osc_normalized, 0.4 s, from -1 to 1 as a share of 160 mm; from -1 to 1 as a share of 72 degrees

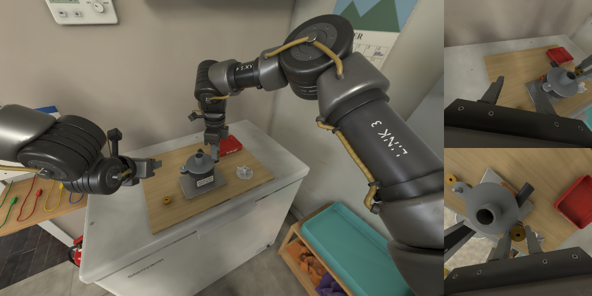R 611 -83 143, 0 0 -100, 93 -38 0, 29. L 555 141 179, 77 -19 -62, -24 -97 0, 58. Base. Camera 136 -16 548, 77 -15 -62, -19 -98 0

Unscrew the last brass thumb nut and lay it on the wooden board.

[0.000, 0.000, 0.000, 0.000, 0.001, 0.696, 0.98, 0.000, 0.000, 0.000, 0.000, 0.000, 0.000, -0.05, 0.000, 0.000, 0.000]
